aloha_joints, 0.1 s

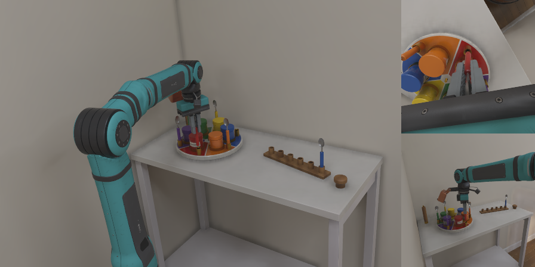R joints 26 -8 106 0 83 -49, 519 -220 984, 0 0 -100, -40 92 0, 10. Base. Camera -1040 -204 1690, 91 -2 -42, -7 -99 -11
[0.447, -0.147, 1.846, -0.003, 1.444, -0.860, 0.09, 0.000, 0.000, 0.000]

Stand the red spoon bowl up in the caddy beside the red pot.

[0.447, -0.145, 1.851, -0.003, 1.436, -0.860, 0.00, 0.000, 0.000, 0.000]
